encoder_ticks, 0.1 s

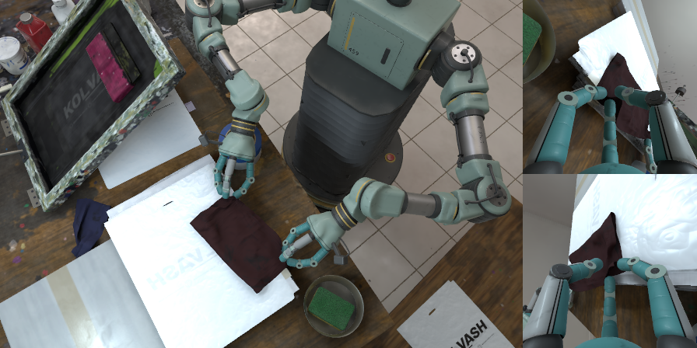R joints 100 30 -99 103 -154 60 56, 671 -31 84, 79 35 -50, -46 -21 -87, 26, tips 0 -21 146, 18 11 146, -18 11 146. L joints 83 45 -73 99 -147 61 26, 702 184 82, 81 -30 -50, 47 -17 87, 14, tips 0 17 145, 12 -7 144, -12 -7 144. Torso joints 200. Camera 901 269 1029, -31 -26 -91, -64 77 0
3191,2384,917,3223,290,2730,2686,26,0,-21,146,18,11,146,-18,11,146,2988,2558,1212,3177,378,2747,2343,14,0,17,145,12,-7,144,-12,-7,144,200

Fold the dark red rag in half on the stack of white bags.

3220,2388,918,3244,310,2748,2683,26,0,-21,146,18,11,146,-19,11,146,3025,2574,1194,3196,400,2758,2347,25,0,21,146,19,-11,146,-18,-10,146,194
